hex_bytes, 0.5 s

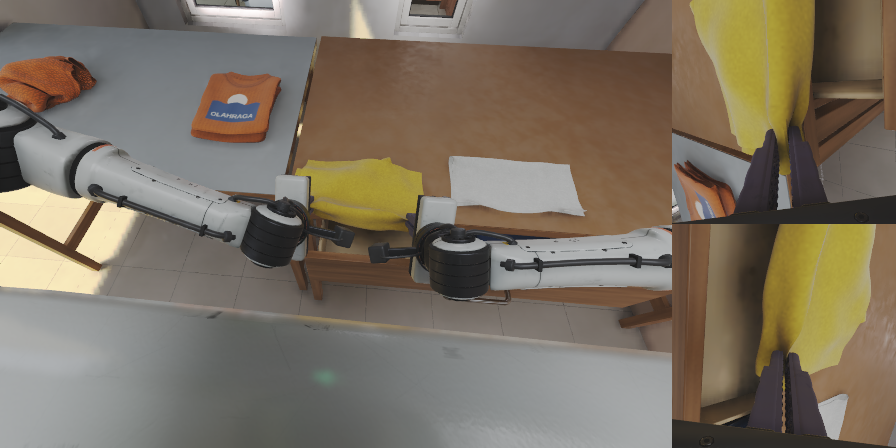R 155 498 293, 6 74 67, 6 -67 74, 4. L -59 494 331, 6 74 67, -6 67 -74, 11. Base. Head 6 60. Camera 671, 0 87 50, 100 0 0

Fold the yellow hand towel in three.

800800800800800800FFF80385C7A26C47ED813D437FB800800800800
